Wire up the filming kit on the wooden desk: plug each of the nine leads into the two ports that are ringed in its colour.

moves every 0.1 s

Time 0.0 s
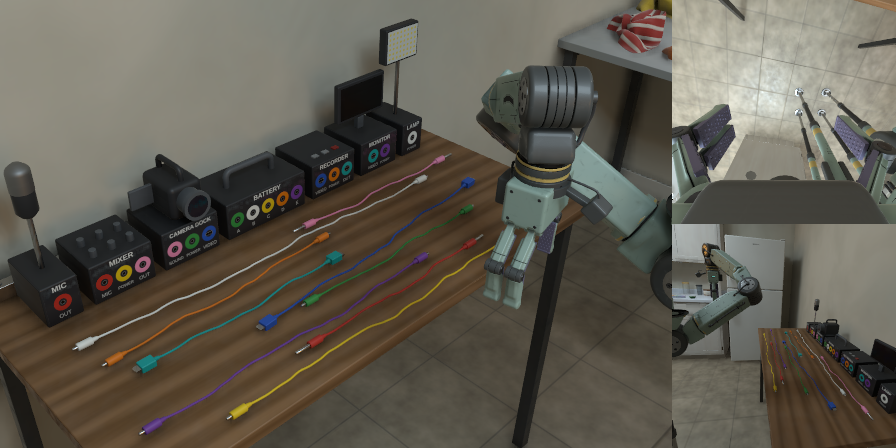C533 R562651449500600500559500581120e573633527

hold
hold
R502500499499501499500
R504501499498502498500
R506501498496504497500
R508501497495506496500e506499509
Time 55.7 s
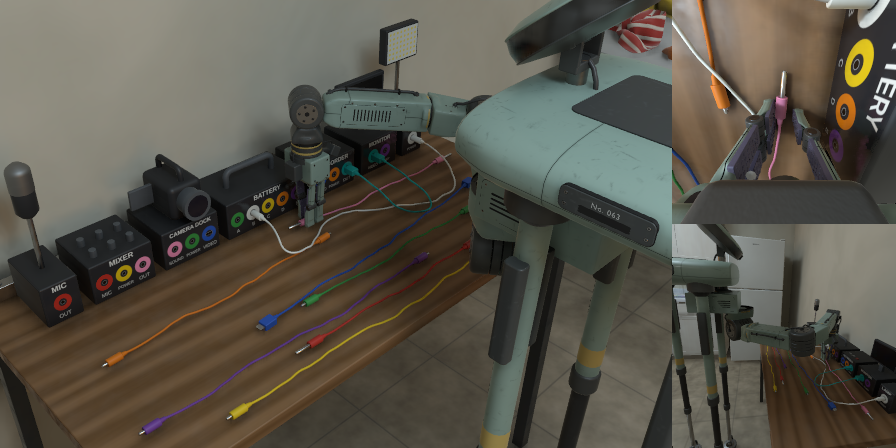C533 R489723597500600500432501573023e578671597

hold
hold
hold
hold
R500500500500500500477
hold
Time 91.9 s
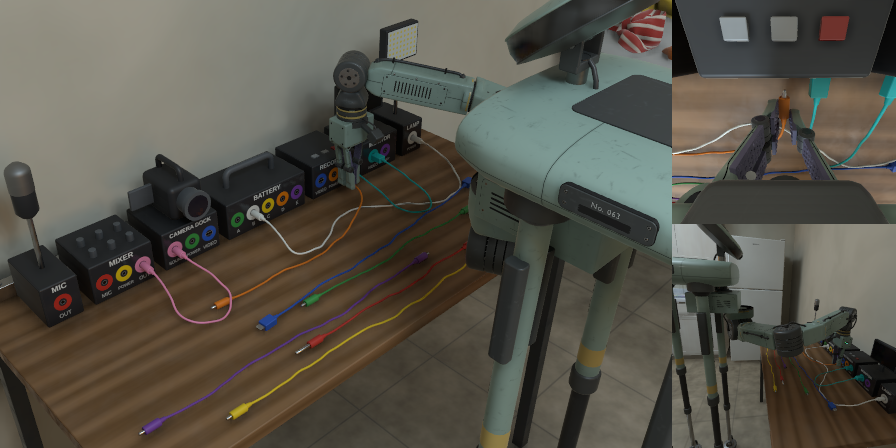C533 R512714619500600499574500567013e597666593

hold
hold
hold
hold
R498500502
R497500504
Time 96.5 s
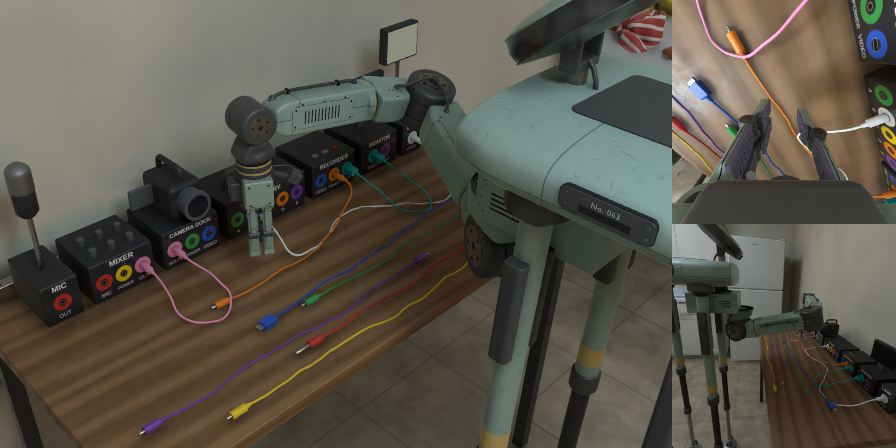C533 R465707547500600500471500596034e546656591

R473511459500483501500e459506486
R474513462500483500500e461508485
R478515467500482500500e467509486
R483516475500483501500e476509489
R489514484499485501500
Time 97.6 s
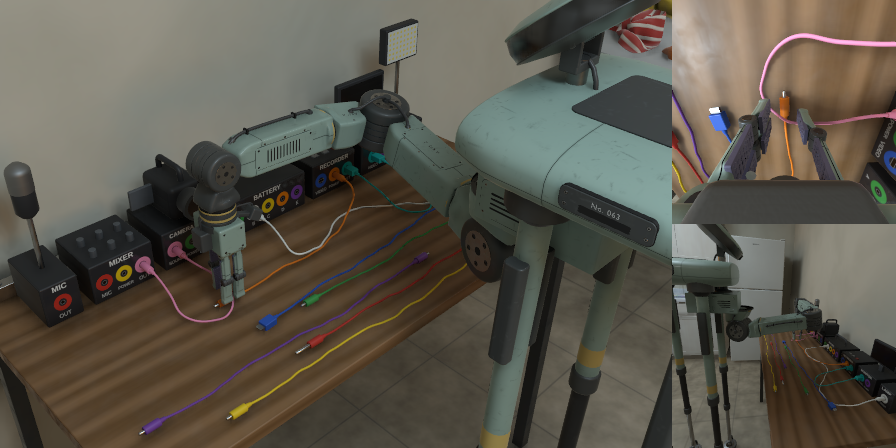C533 R453717529500600500435500576034e524662583

R504500504500498500489
R508501508500496500500
R511501512
R513501513
R511501511
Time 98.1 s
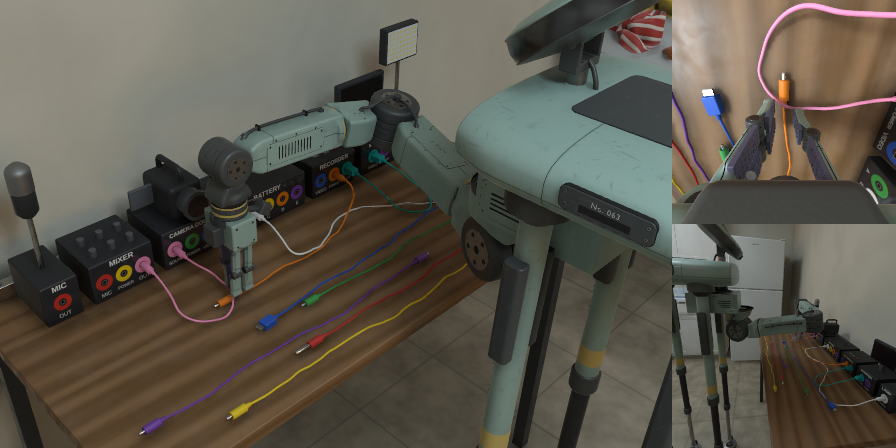C533 R458718534500600500433500574023e530663587

R508502508e511499506
R504505504e506499503
R502509501500500500500
R500511500
R498511499
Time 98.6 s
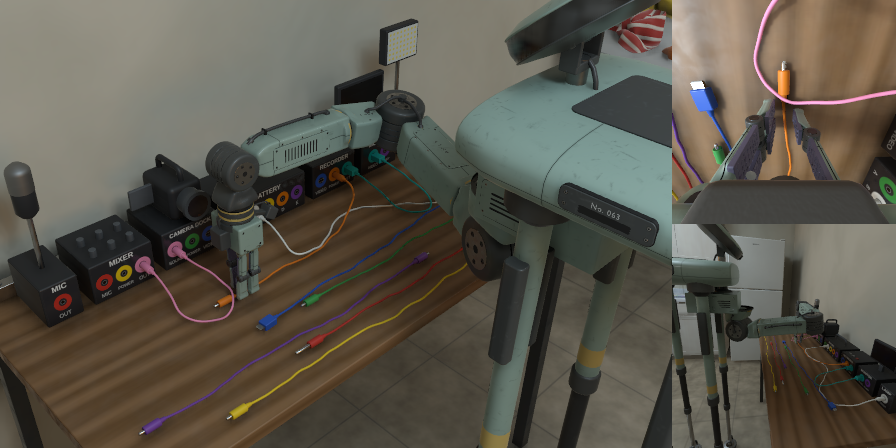C533 R459721535500600500433500574023e532665588

R493507493
R487503488
R484501485
R485500486
R494500494e494497496
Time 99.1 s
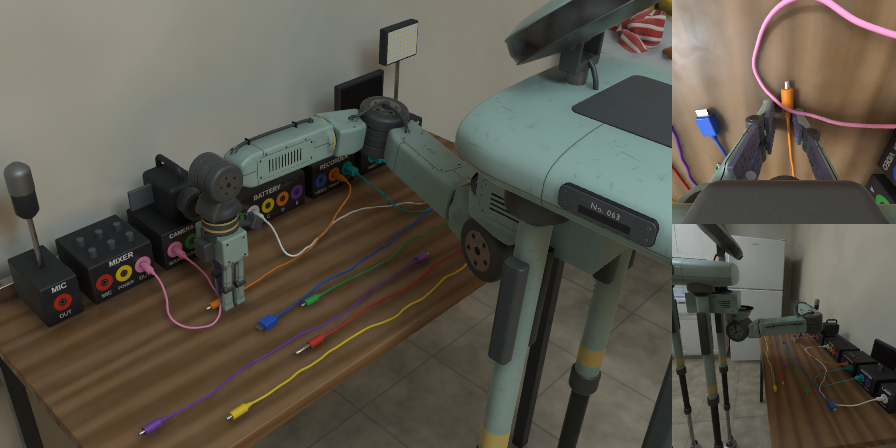C533 R453723529500600500433500574023e525666584

R503500503
hold
R502500502
hold
hold
R499499499
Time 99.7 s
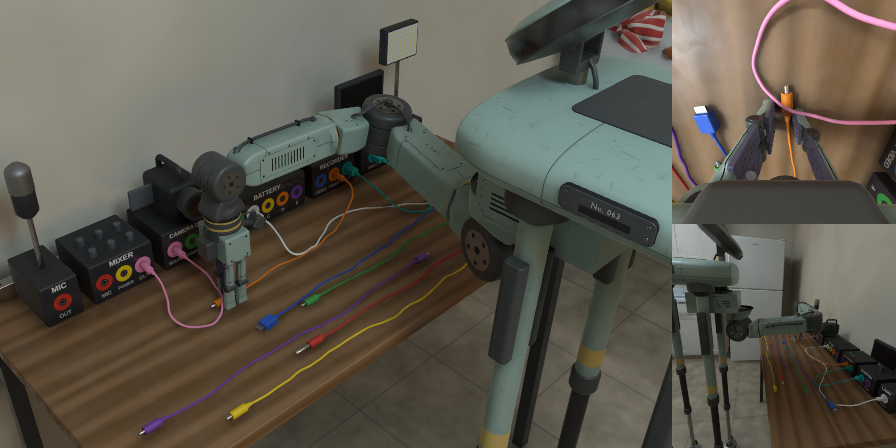C533 R454723530500600500433500574023e526665585

R497500498500500500477
R498500498
hold
hold
hold
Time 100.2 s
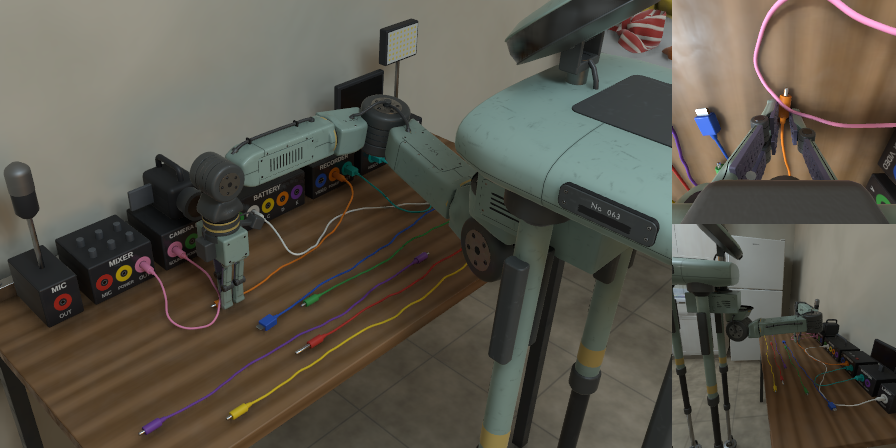C533 R453723530500600500433500574014e525665585

hold
hold
hold
R504499504
R510499509
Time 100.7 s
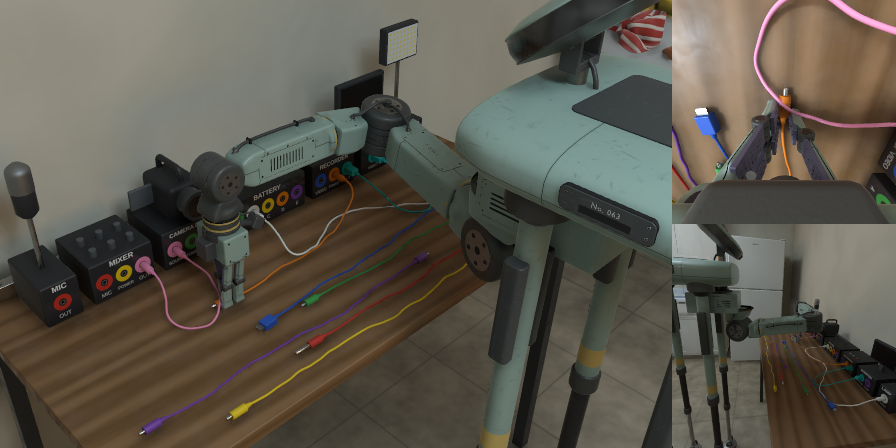C533 R454723530500600500433500574013e526665585

R514499514
R516498515
R510495509e513495506
R504490503500501500500
R501485502500507500500
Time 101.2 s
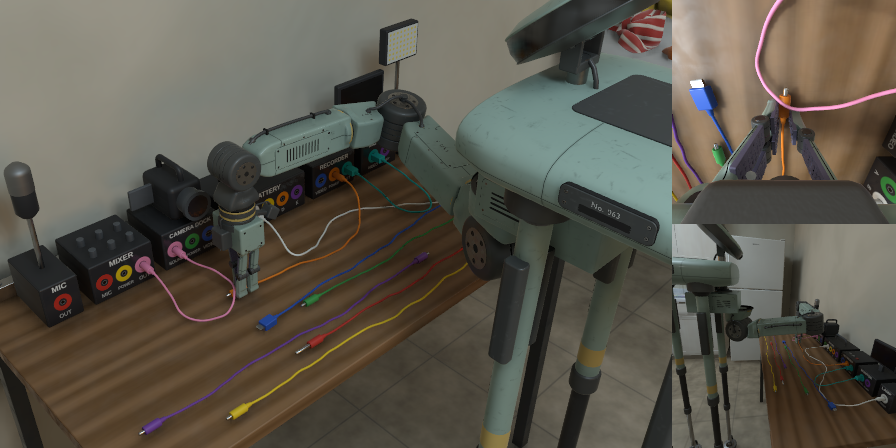C533 R460720536499600500433500574013e533664589

R503483504500513500500
R508481510500517499500
R512480516500517499500
R516482521500518500500e525487507
R518487524500518500500e529489508
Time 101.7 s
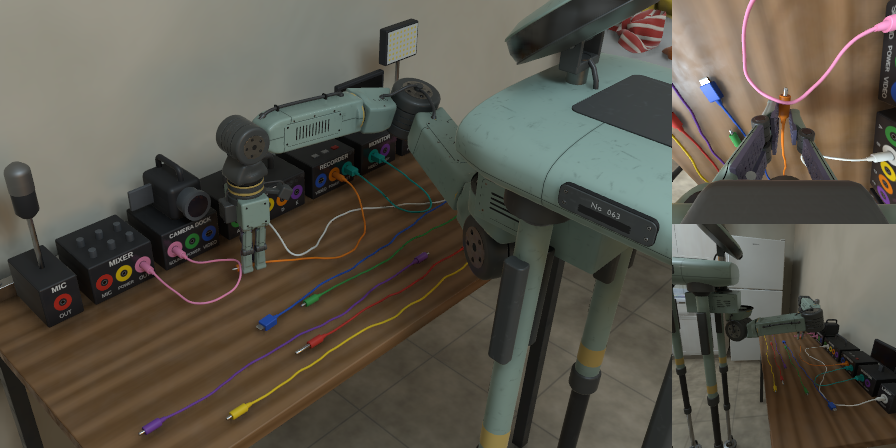C533 R465711542500600500457500590013e541658590

R518490525500518500500e529493508
R518493526500517499500e528495507
R518495527500518499500e528495506
R518496528500518500500e529496505
R517497528500518500500
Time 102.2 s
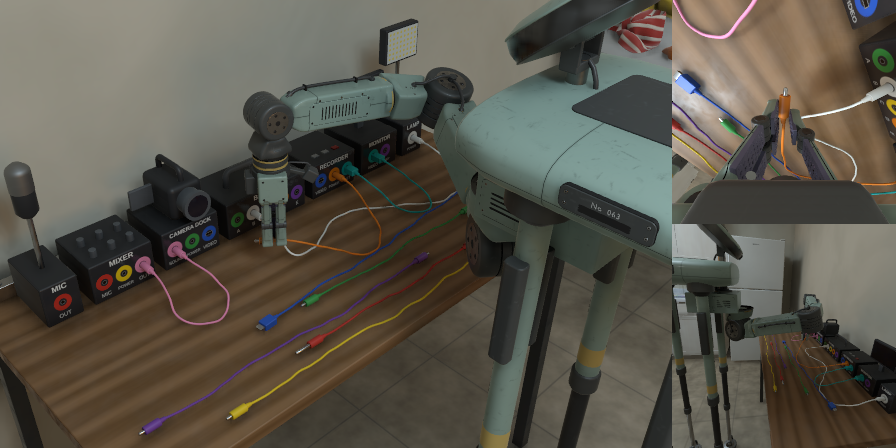C533 R474707556499600500489500599013e556656594

R517499528500518499500
R516500529500518499500
R515502529500518500500
R514503530500518500500e524498501
R513504530500518500500
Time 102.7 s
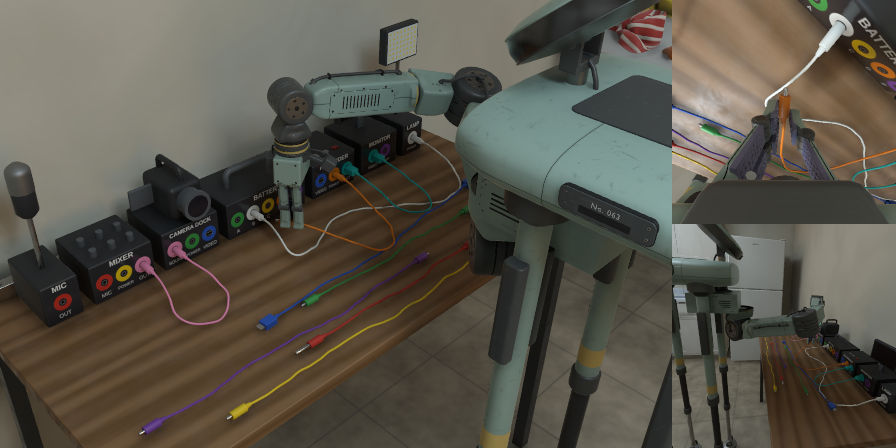C533 R483707571500600499522501598013e570656595

R510505530501518500500
R508506531501518500500
R504508531500518500500
R501510530500518500500e505502500
R497511525500518500500
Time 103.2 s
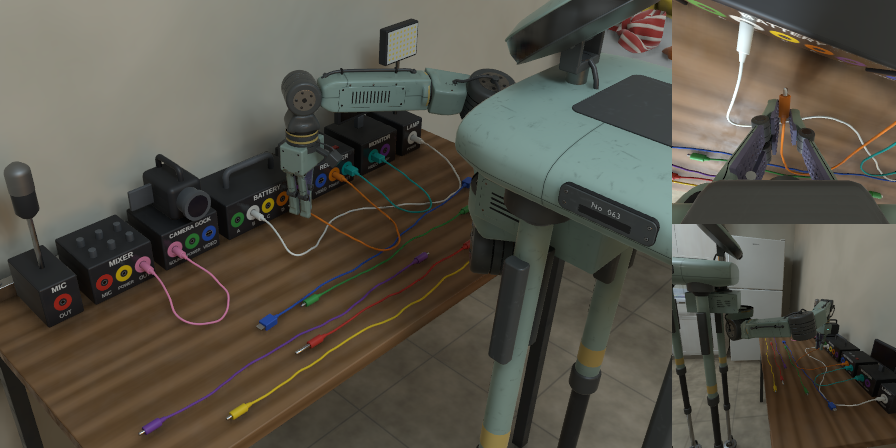C533 R487711587500600499553501585013e577657595

R495509519501517500500
R494507513501515500500
R495504508501512500500
R497502503500507500500
hold
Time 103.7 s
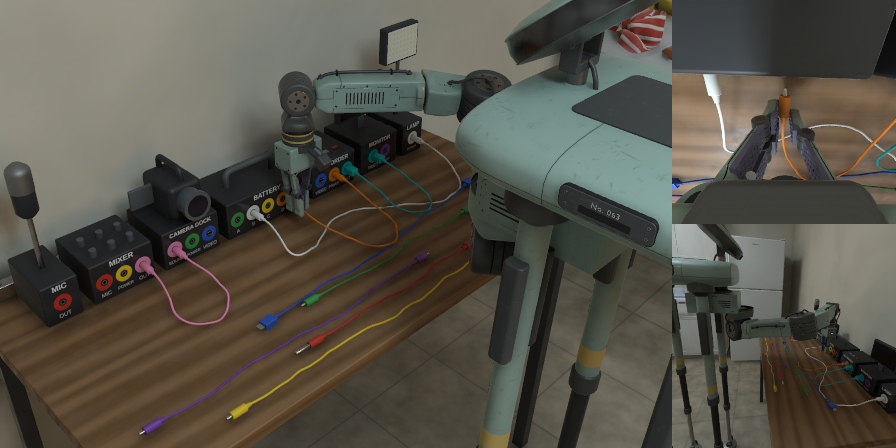C533 R484714594500600500572500569013e575658595

hold
hold
R499500501
R497500502
R496500503e496496499
R496500504e496496499
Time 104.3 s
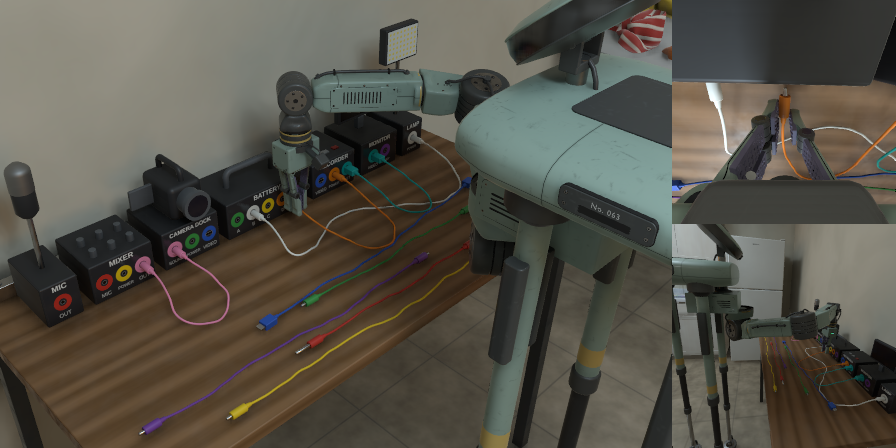C533 R483714595500600500572500569013e574657595

R496499504
R496500504
R496500504
R496500504
R496500504
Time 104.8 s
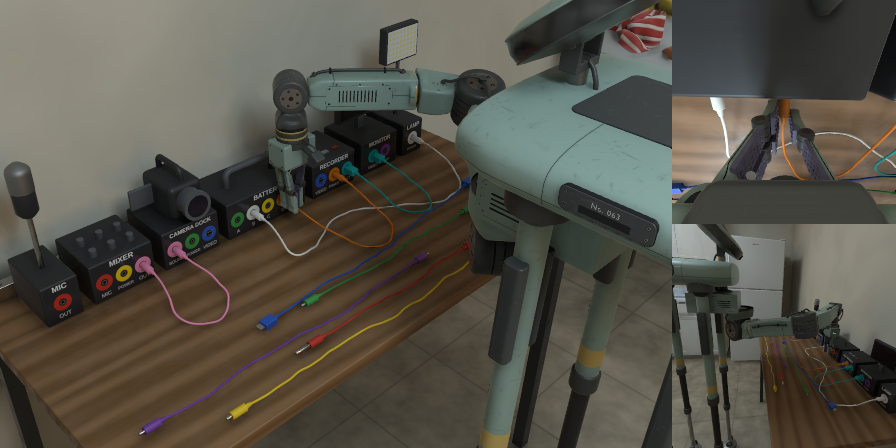C533 R481714597500600500572500569013e572657595

R496500505
R495500505
R494500506
R494500507
R493500508
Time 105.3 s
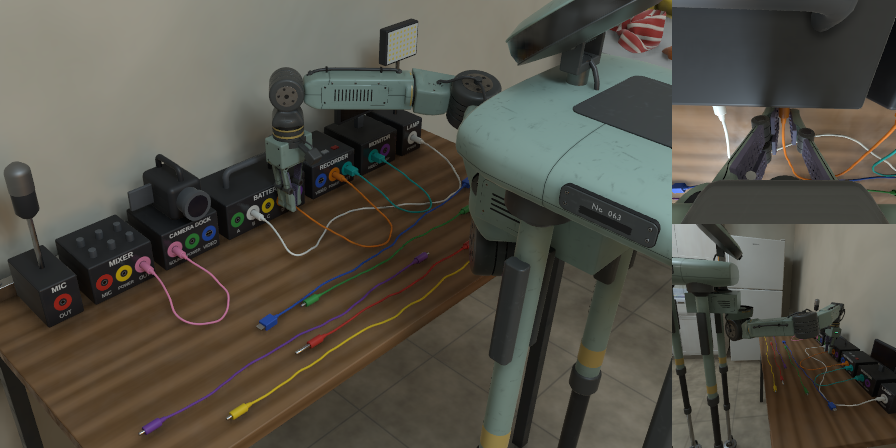C533 R480714598501600499572500570013e569658596

hold
hold
R498500502
R499500500502501502510
R500500500501501502509
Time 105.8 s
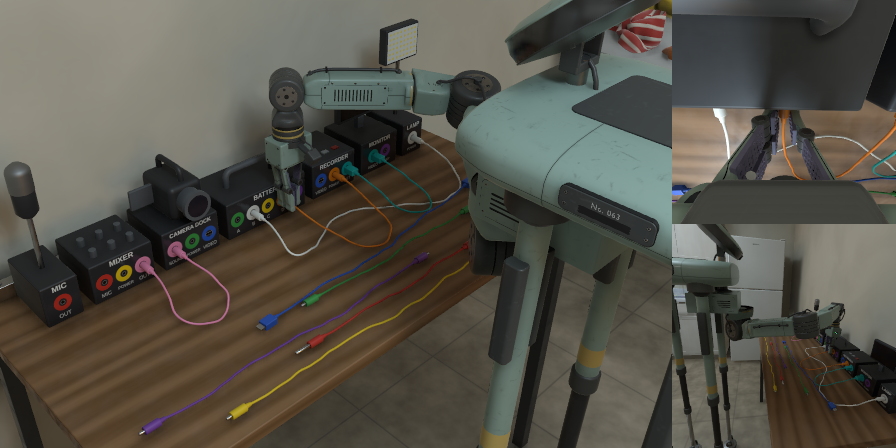C533 R480714598500600500572500569014e570658596

hold
hold
R500498499
R502488498
R504478496500498500500
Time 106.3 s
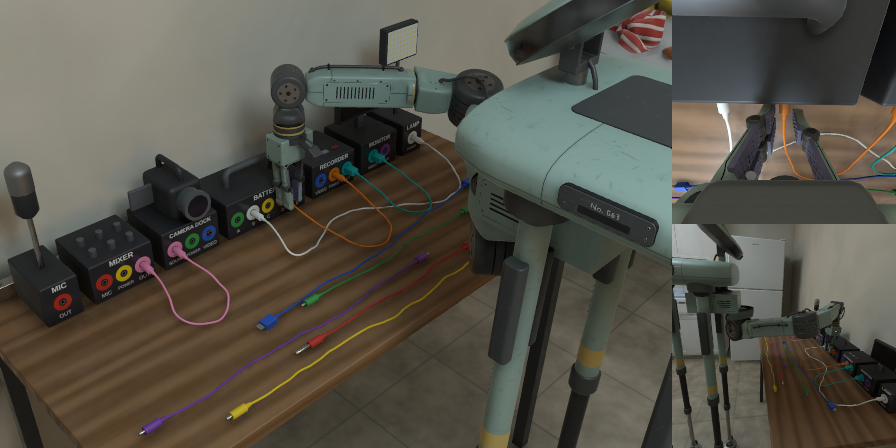C533 R480711598499600500572501569022e570657595

R507478489500493500500e506488497
R510483483501487500512e509489497
R510488476501483500500e509493498
R509491472500482500500e508497499
R509494470500482500500
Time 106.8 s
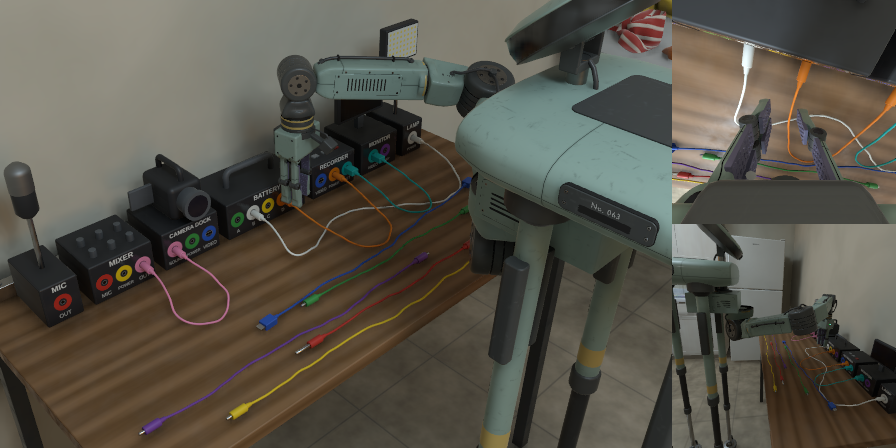C533 R485703586499600501552500586034e574653594

R508496470500482501500
R507498469500482501500
R507500468500481500500
R506500469500482500500e499500500
R505501470499482501500e498501500
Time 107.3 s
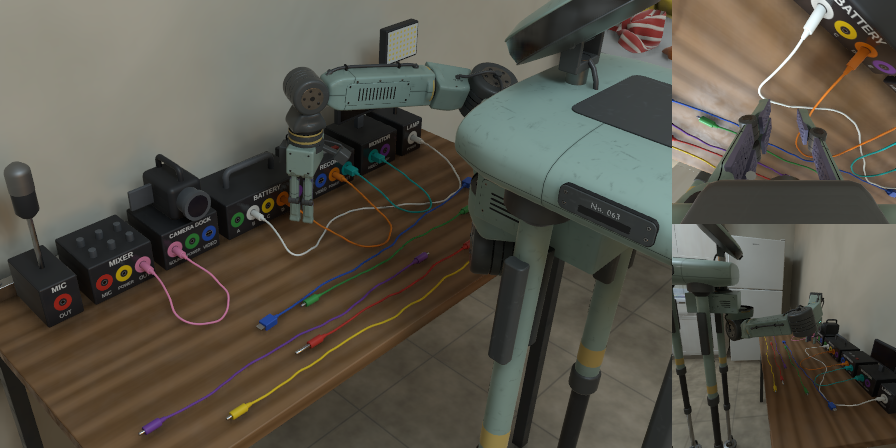C533 R488703570497600501520500598034e576654594

R505502469499482501500
R505504469500482500500
R505505468500482500500
R505505469499482501500
R505506470499482501500
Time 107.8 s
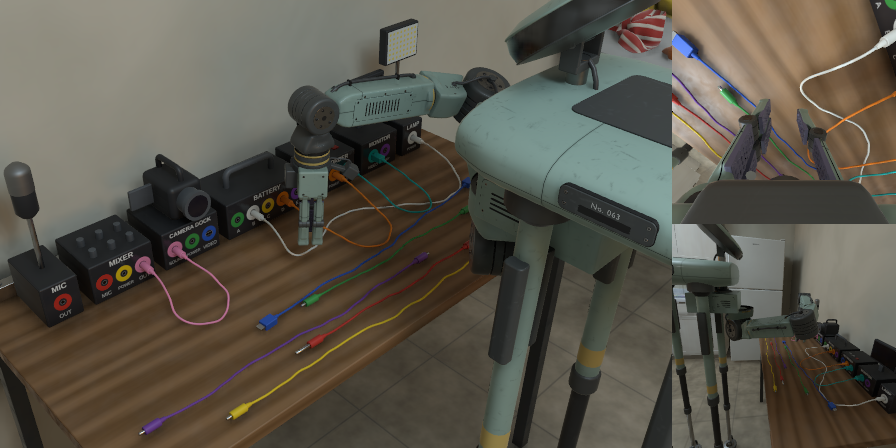C533 R490704555496600500490500599034e573657595

R504507470499482501500e489503500
R504508469499482501500
R504509470500482500500
R504512471500482500500
R503515473499482501500
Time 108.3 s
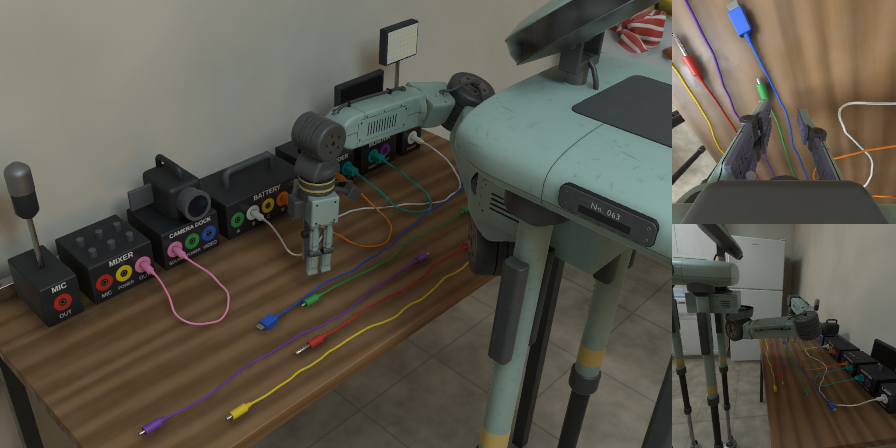C533 R492709539495600498458500591034e566659596

R503516477499482501500
R502516483499482501500
R501513490499485500500
R500510496499488500500e497509501
R500506499500493500500e499502500
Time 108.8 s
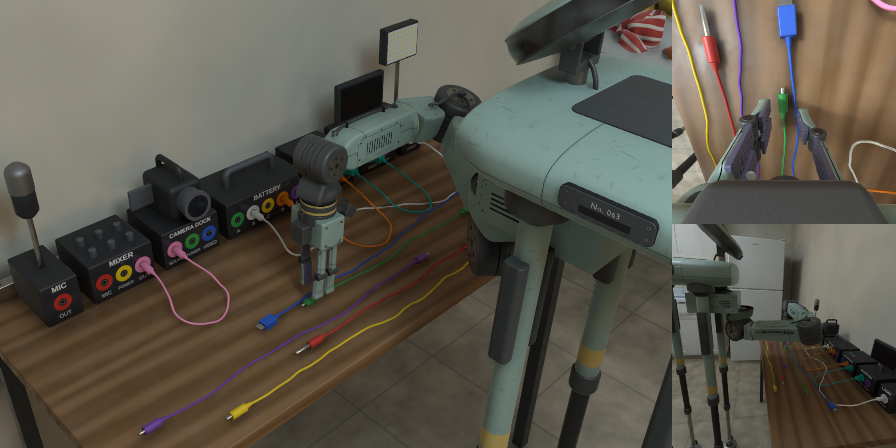C533 R493717531495600495432500574034e560666597

hold
hold
hold
R502503501500499500489
R503506501500498500500
R502510501
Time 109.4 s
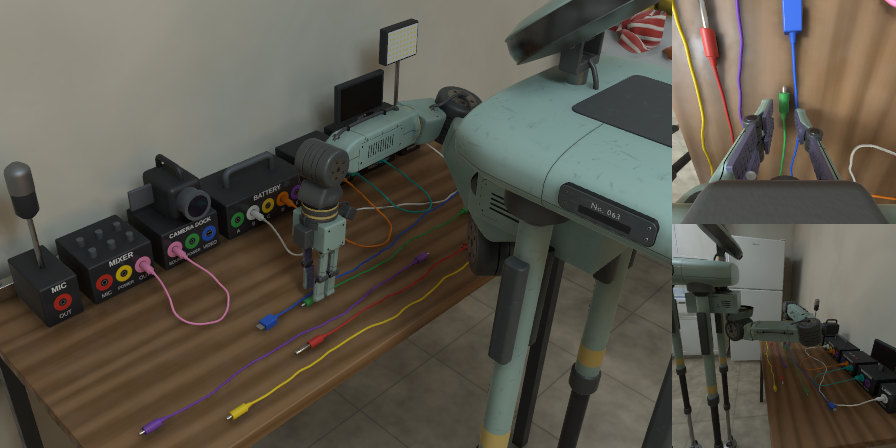C533 R494719531495600495430500572024e561667597

R500511500
R501508498
R503502496
R505500495
R506500495
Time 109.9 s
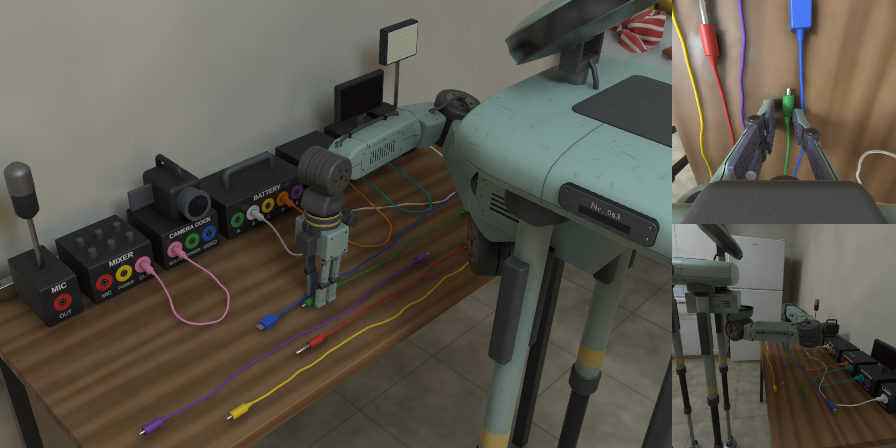C533 R495722529495600495430500572023e561668597

R504502497
R501504499
hold
hold
hold
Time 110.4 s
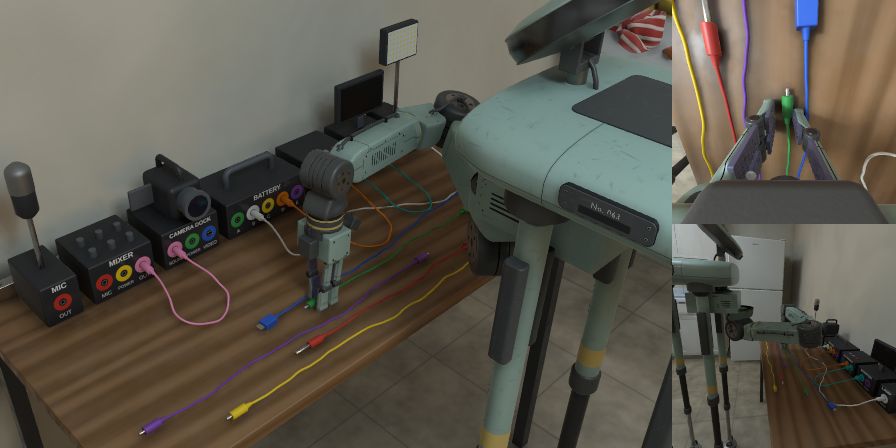C533 R496723529495600495430500572023e561669597

hold
hold
R500500500500500500477
hold
hold
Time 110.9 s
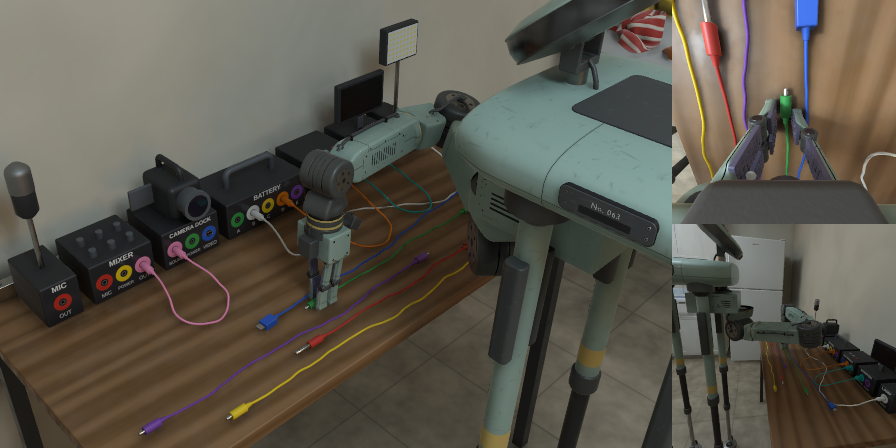C533 R496723529495600495430500572015e561669597

hold
hold
hold
hold
hold
